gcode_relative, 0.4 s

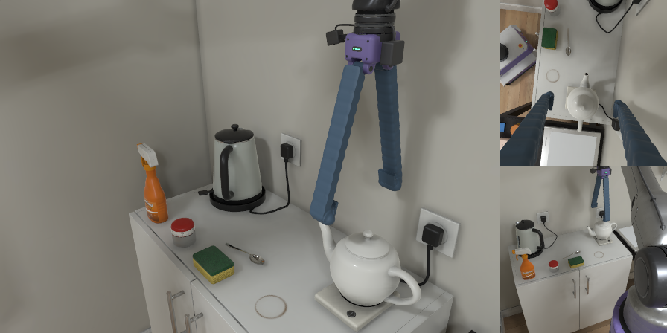R 486 -842 1033, 0 0 -100, 71 -70 0, 174. Camera -206 -748 1412, 90 15 -41, 15 -99 -4

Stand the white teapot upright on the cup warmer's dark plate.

M2
